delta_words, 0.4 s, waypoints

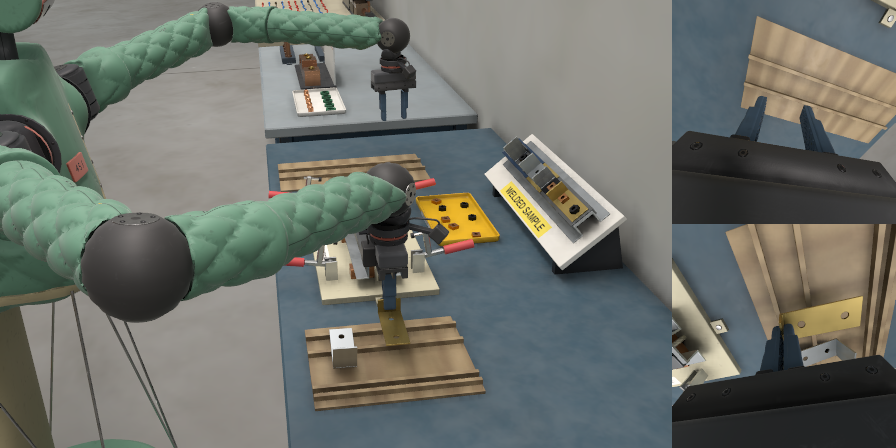R 67 670 1091, 0 100 0, 8 0 -100, 2. L 132 585 1895, 1 100 0, -98 1 -21, 44. Base. Camera 748, -2 43 90, 100 4 0

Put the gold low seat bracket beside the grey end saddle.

R left 5 up 46 away 66 tipaway 0 close 2 L right 34 down 22 near 94 ccw 13 close 4 B500500500
